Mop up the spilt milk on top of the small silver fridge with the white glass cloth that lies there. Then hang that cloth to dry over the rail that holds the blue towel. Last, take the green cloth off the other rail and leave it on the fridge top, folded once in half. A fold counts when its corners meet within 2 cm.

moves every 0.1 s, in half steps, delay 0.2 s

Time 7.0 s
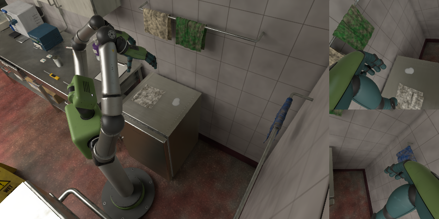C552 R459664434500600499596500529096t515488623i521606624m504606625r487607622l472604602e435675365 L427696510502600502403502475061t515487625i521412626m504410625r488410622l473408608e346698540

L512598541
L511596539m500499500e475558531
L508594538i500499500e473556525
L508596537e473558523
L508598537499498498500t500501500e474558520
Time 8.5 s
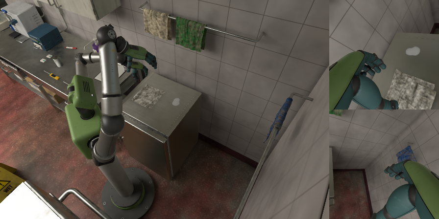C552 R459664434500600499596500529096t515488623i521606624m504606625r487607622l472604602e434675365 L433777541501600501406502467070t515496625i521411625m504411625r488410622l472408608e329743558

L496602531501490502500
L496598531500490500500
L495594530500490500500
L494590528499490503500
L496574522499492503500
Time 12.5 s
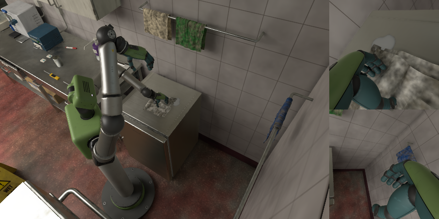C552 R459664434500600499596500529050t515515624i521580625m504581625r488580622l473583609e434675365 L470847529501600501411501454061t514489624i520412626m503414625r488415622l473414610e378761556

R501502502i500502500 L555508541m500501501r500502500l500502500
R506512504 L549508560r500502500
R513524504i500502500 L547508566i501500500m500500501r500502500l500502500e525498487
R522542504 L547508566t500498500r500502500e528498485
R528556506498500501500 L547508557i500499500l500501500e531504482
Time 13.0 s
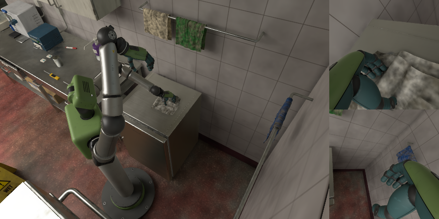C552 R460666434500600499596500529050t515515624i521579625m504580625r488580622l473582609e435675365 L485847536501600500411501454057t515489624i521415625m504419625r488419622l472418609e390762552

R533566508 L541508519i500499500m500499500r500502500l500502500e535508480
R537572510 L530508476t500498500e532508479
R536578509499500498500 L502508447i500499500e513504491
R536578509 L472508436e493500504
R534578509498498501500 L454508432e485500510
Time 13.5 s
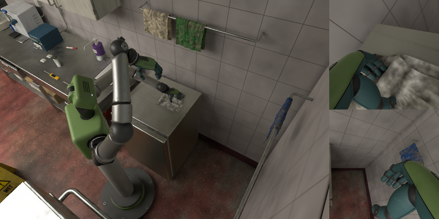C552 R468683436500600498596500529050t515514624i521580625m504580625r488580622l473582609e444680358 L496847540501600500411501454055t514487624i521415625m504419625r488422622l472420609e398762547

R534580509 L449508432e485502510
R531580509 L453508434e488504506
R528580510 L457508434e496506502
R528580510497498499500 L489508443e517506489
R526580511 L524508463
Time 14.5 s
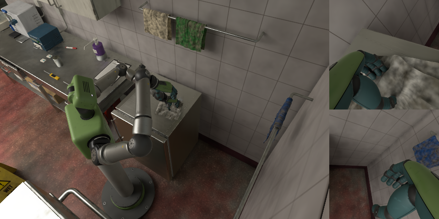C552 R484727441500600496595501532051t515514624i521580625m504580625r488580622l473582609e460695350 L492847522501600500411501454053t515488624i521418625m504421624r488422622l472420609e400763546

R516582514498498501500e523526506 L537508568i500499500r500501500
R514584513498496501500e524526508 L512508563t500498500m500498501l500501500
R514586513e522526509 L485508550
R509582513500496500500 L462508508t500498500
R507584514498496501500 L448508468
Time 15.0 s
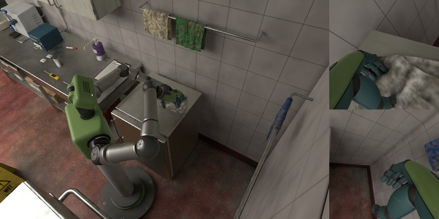C552 R488750445500600495594502535051t515514624i521580625m504580625r488580622l473582609e467703351 L500847538501600500411500454052t515486624i521418625m505422625r488423622l472422609e403763543

R507584514498496501500 L445510445r500501500e475494517
R506584515 L446510438
R503582514500496500500e519526519 L444510439
R501582515501496502500e519526519 L442510440
R500576513501496502500e517528520 L440510441
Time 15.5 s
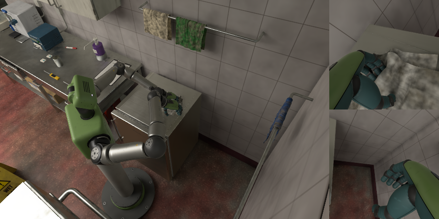C552 R490775449500600494592503539051t515514624i521580625m504580625r488580622l473582609e474712357 L487847527502600501411502454051t515483624i521417625m504418625r488424622l472422609e394762549

R499566512500496500500 L439510442m500503500
R499546507 L438510444
R498528505500498500500 L439508446e489506505
R499514503 L448508455e495502503
L460508466
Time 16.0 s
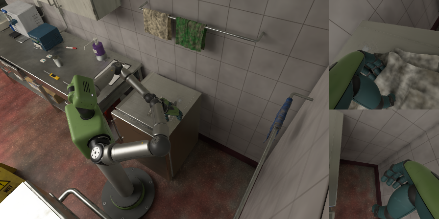C552 R489790451499600494591503541051t515514624i521580625m504580625r488580622l473582609e478717361 L473847513502600501411502454050t515483624i521417625m504418625r488424622l472422609e390763551

L475508482
hold
hold
hold
L508508512
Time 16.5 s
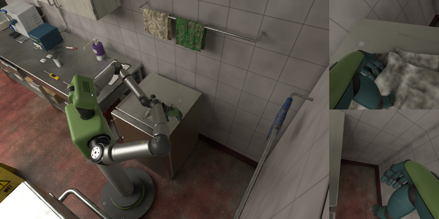C552 R489791452499600494591503542051t515514624i521580625m504580625r488580622l473582609e478718361 L467847508502600501411502454050t515483624i521417625m504419625r488424622l472422609e389764552

L523508527
L538508543
L548508554t500498500
L552508557i500499501l500501500e516494492
L554510558e521492489
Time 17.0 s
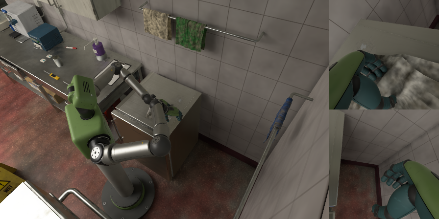C552 R489791452499600494591503542051t515514624i521580625m504580625r488580622l473582609e478718361 L473847513501600500411501454051t515487624i521419625m504423624r488424622l472422609e390763551

L554510558
L551510559t500497500i500497500m500499501r500501500l500501500
L551510559
L547510557
L545510558t500497500r500501500e526502485
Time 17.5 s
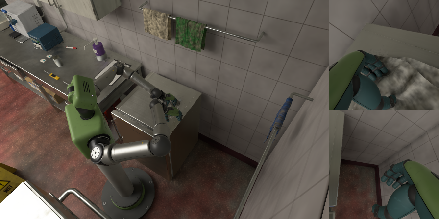C552 R489791452499600494591503542051t515514624i521580625m504580625r488580622l473582609e478718361 L488847528501600500411501454048t515486624i521423625m504424625r488425622l472423609e394762549

L543510557l500501500
L541510558
L541510558i500498501
L540510556
L541510553
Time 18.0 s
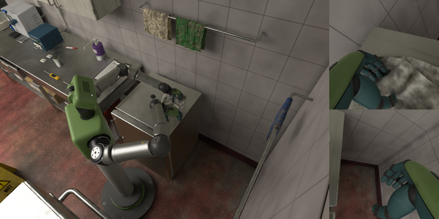C552 R489791452499600494591503542051t515514624i521580625m504580625r488580622l473582609e478718361 L500847542500600500411500454047t516485624i521422625m505425624r488426622l472424609e401763545

L545510531t499497500i500497500m500499501r500501500l500501500
L544510502e541514461
L517510471t500497500i500497500
L485510449
L465510441r500501500
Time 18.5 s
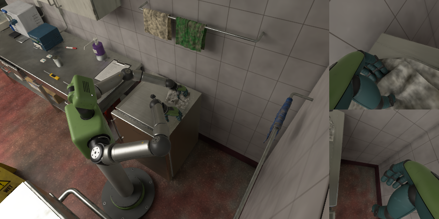C552 R489791452499600494591503542051t515514624i521580625m504580625r488580622l473582609e478718361 L511847549500600500411500454045t514484624i521423625m504426625r488427622l472425609e409767537

L458510441
L460510440m500501500
L466510443
L494510454e512498492
L526510471e531502473
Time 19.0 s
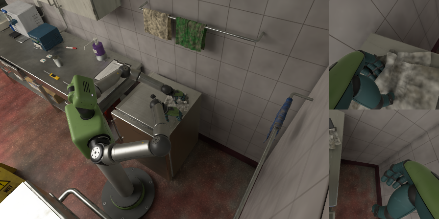C552 R489791452499600494591503542051t515514624i521580625m504580625r488580622l473582609e478718361 L502847533501600501411501454043t514480624i521420625m504423625r488428622l472425609e405763542

L540510504
L541510535t502499500
L539510554
L536510558
L531510560
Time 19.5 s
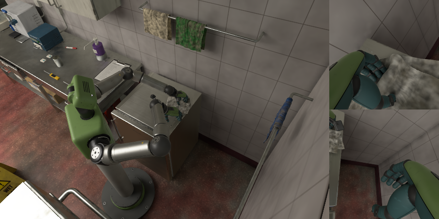C552 R489791452499600494591503542051t515514624i521580625m504580625r488580622l473582609e478718361 L511847534500600500411500454044t515484624i521423625m504426625r488428622l472425609e411764537

L523508558l500501500
L492508533
L462510501e472480533
L448510477e466470540
L445510459
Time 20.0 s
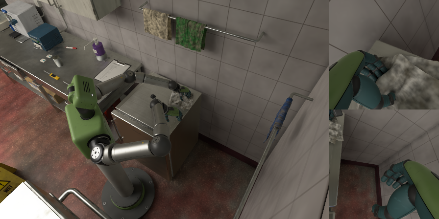C552 R489791452499600494591503542051t515514624i521580625m504580625r488580622l473582609e478718361 L515847545501600500411500454044t516481624i521420625m504424625r488428622l472426609e414769533

L448510451
L448510448
L448510448
L445510450e476490519
L442510449e476490519
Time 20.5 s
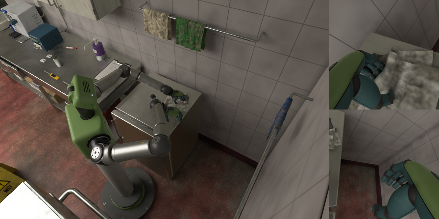C552 R489791452499600494591503542051t515514624i521580625m504580625r488580622l473582609e478718361 L502847534501600501411501454043t515479624i521420625m504423625r488428622l472426609e405762542

L439510451e475496517
L435510452e473500518
L433510453e473502518
L432510456e474502515
L432510456
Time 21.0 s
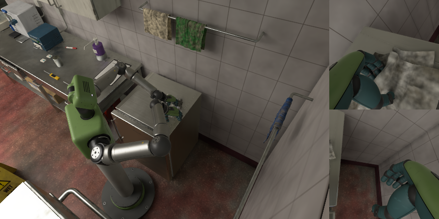C552 R489791452499600494591503542051t515514624i521580625m504580625r488580622l473582609e478718361 L487847521502600501411502454043t515479624i521420625m504423625r488428622l472426609e398760547

L431510457
L432510456
L443510464e488504506
L457510473
L474510484
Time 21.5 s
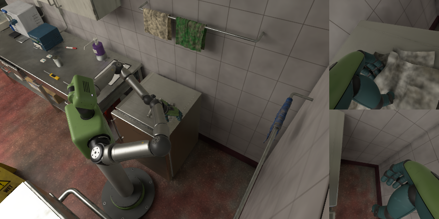C552 R489791452499600494591503542051t515514624i521580625m504580625r488580622l473582609e478718361 L471847510502600501411502454043t515479624i521420625m504422625r488428622l472426609e392761551

hold
hold
hold
hold
hold
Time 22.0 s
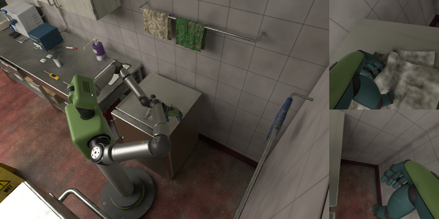C552 R489791452499600494591503542051t515514624i521580625m504580625r488580622l473582609e478718361 L467847508502600501411502454043t515479624i521420625m504422625r488428622l472426609e390761551

hold
hold
hold
hold
hold
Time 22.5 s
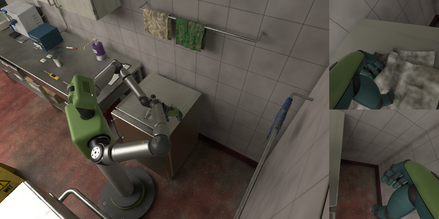C552 R489791452499600494591503542051t515514624i521580625m504580625r488580622l473582609e478718361 L467847508502600501411502454043t515479624i521420625m504422625r488428622l472426609e390761551

L490492503501500502500
L485472510501500497500
L484442517504502491500i500501500
L482420523507502487500t500508500i500498500m500495500r500490500l501492500e451460523
L484406531509500482500t500513500i500492500m500489500r500487500l501485500e442456523
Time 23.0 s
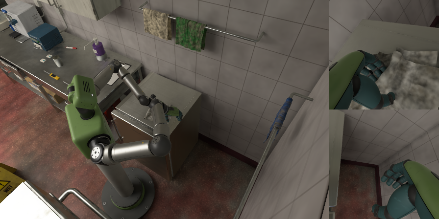C552 R489791452499600494591503542051t515514624i521580625m504580625r488580622l473582609e478718361 L465843509503600501411504454043t515480624i521421625m504424625r488428622l472426609e388760552

L486404534510500479500t500514500i500490500m500488500r500486500l500484499e437464521
L492406538512500476500r500490500e435472518
R501502502 L500410543515500472500m500496500l500497499e436480515
R499510512500494500500 L503412546516500469500e437486512
R497522524500488500500 L504410547517500467500e437490510
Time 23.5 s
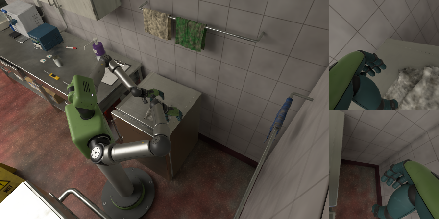C552 R489791452499600494591503542051t515514624i521580625m504580625r488580622l473582609e478718361 L462818518523597511414526456069t515495624i521411625m504412625r488412622l472409609e372751558

R494540541502480499500 L506412546517500467500e441494508
R491554556504474500500 L506416546518500468500e446498505
R490562564504470500500 L506416546518500468500e447500502
R490566568504468500500 L505414549517500467500e449502501
R489566571506466499500 L506416546515500468500e455502501
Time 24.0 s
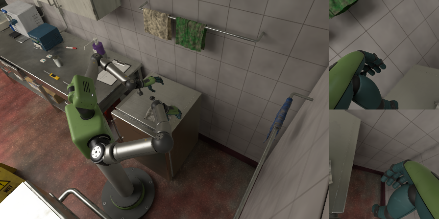C552 R488801462500600496582503557051t515514624i521580625m504580625r488580622l473582609e481723368 L465792532551582526427557463070t515496624i521411625m504411625r488410622l472408608e356748561

R489568571505466497500 L507416548517500467500e462504500
R489568571505466497500 L507414548517500467500e466504499
R491566570506468499500 L506416546516500469500
R491562565506470499500 L508420546516500469500
R492556558504472500500e497540547 L508428541514500470500
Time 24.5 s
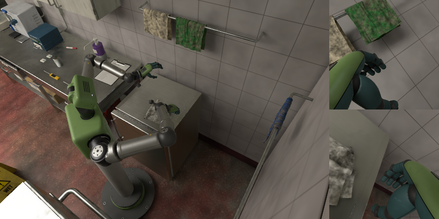C552 R485819482501600500561500580051t515514624i521580625m504580625r488580622l473582609e484735382 L467768545573558537448581474070t515496624i521411625m504411625r488410622l472408608e344749561

R493540544504478500500e496526536 L505448531511498478500
R497526529504486498500 L501466520509498486500
R500514513 L502482508
L502494504501500497500
hold
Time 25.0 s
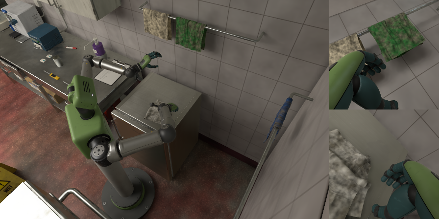C552 R483831494501600503543497590051t515514624i521580625m504580625r488580622l473582609e484745393 L468752554582538543466592483070t515496624i521411625m504411625r488410622l472408608e341750560

hold
R493514499498500501500t500503500i500497500m500497500r500497500l500498500
R487530500t500505500i500495500m500495500r500495500l500496500
R480544501496500502500l500496500
R480550501496500502500t500504500i500498500m500499500l500497500
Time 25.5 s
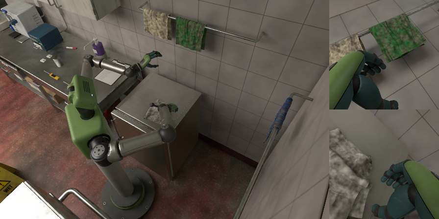C552 R482833494501600502543497590048t515515624i521578625m504578625r488579622l473581609e484746394 L468752554582538543466593483070t515496624i521411625m504411625r488410622l472408608e341750560

R484548499t500511498i500495499m500498499e499550503
R491536500498500501500t500501500i500499500m500499500e501546497
R497528499t500506499i500496500m500497500r500494500l500494500
R498524501t500495501i500502501m500500501r500499500l500499500
R500522500r500501500l500501500
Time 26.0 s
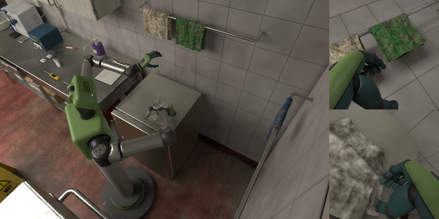C552 R478845494500600500543500590035t515523624i521573625m504574625r488574622l473576609e484758396 L468752554582538542466593483070t515496624i521411625m504411625r488410622l472408608e341750560

R500518500
R500512500
hold
Rt500499500i500501500
hold
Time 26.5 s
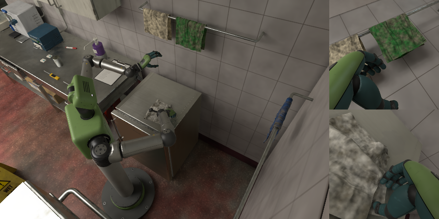C552 R478848494500600500543500590039t515520624i521574626m504574625r488575622l473577609e483761397 L468752554582538543466593483070t515496624i521411625m504411625r488410622l472408608e341750560

Rt500502500i500497500m500498500r500497500l500498500
Rt500504500i500495500m500495500r500495500l500496500
Ri500495500r500495500
Rt500504500i500494500m500495500r500495500l500496500
Rt500504500i500494500m500495500r500495500l500495500
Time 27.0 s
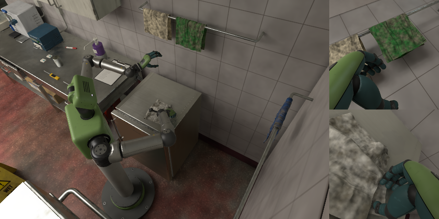C552 R478848494500600500543500590034t515522624i521571626m504571625r488572622l472574609e483761397 L468752554582538543466593483070t515496624i521411625m504411625r488410622l472408608e341750560

Rt500504500i500494500m500495500r500495500
Rt500504500i500494500m500495500r500494500l500495500
Rt500504500i500494500m500495500r500494500l500495500
Rt500505500i500494500m500495500r500494500l500495500
Rt500505500i500494500m500495500r500494500l500494500
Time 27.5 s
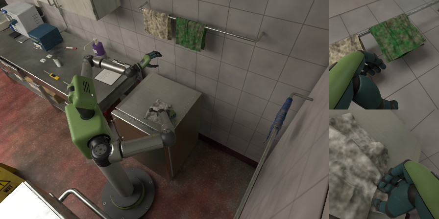C552 R478848494500600500543500590022t515526624i521563626m504563625r488564622l472568609e483761397 L468752554582538543466593483070t515496624i521411625m504411625r488410622l472408608e341750560

Rt500505500i500493500m500495500r500494500l500494500
Rt500505500i500493499m500495500r500494500l500494500
Rt500505500i500493499m500495500r500494500l500494500
Rt500505500i500493499m500495500r500494500l500494500
Rt500506500m500495500r500494500l501494500
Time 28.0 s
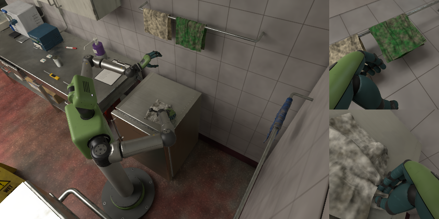C552 R478848495500600501543500590007t515532625i521554626m504555625r488554622l472559610e483761397 L468752554582538543466593483070t515496624i521411625m504411625r488410622l472408608e341750560

Rt500505500i500495499m500495500l501494500
Rt500502499m500495500r500497499l501495500
Rt501511497i499492497m500498499
Rt503524491i498486494m500496497
Rt504535485i498480491m501493496
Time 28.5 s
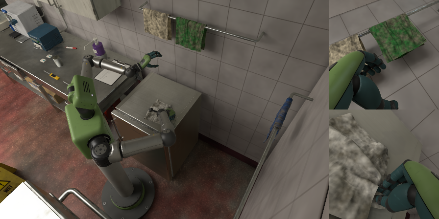C552 R478848494500600500543500590002t515534625i521552626m504549626r487547622l473550610e483761397 L468752554582538543466593483070t515496624i521411625m504411625r488410622l472408608e341750560

Rt505535483i498480490m501492495
hold
hold
hold
hold
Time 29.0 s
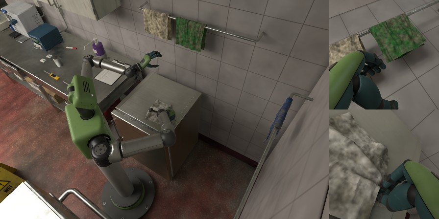C552 R478848494500600500543500590000t515538624i521550626m505550625r488547621l473549610e483761397 L468752554582538543466593483070t515496624i521411625m504411625r488410622l472408608e341750560

hold
hold
hold
hold
hold
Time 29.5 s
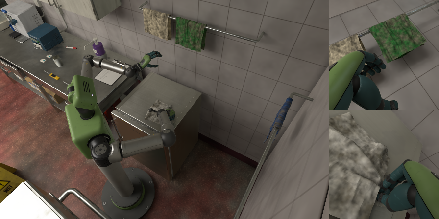C552 R478848494500600500543500590000t515538624i521550626m505550625r488547621l473549610e483761397 L468752554582538543466593483070t515496624i521411625m504411625r488410622l472408608e341750560

hold
hold
hold
hold
R502492499
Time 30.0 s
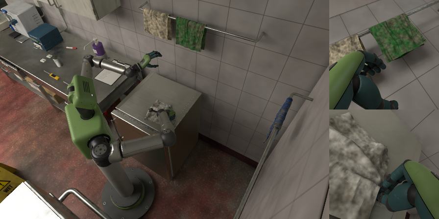C552 R478848494500600500543500590000t515538624i521550626m505550625r488547621l473549610e483761397 L468752554582538543466593483070t515496624i521411625m504411625r488410622l472408608e341750560

R503476496
R505464497
R506458495e504466491
R507452492502502499500e503462485
R510446488504506498500e506466477
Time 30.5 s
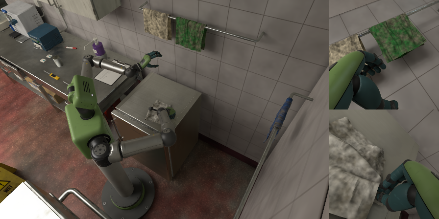C552 R479843494500600500543500590000t515538624i521550626m505550625r487547621l473549610e484758395 L468752554582538542466593483070t515496624i521411625m504411625r488410622l472408608e341750560

R512446485505508497500e507470470
R515444481507508496500e507470465
R516442478507510496500
R516442478507510496500
R513454482505508497500
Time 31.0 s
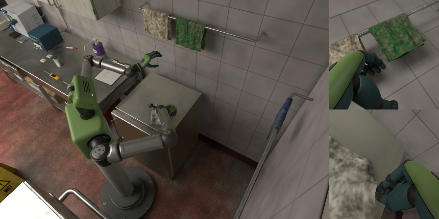C552 R483826489503600506550493586000t515538624i522550626m505550625r487547621l473549610e486748386 L468752554582538542466593483070t515496624i521411625m504411625r488410622l472408608e341750560

R510468488504506498500
R504484495
hold
R500500500
hold
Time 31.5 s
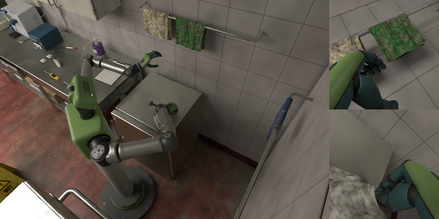C552 R485819487505599509553490584000t515538624i522550626m505550625r487547621l473549610e486745381 L468752554582538543466593483070t515496624i521411625m504411625r488410622l472408608e341750560

R499496498502500499500
R499482498504502495500
R500464496506502495500e500482487
R499442494509502491500e498472479
R497426490514504488500e498472470
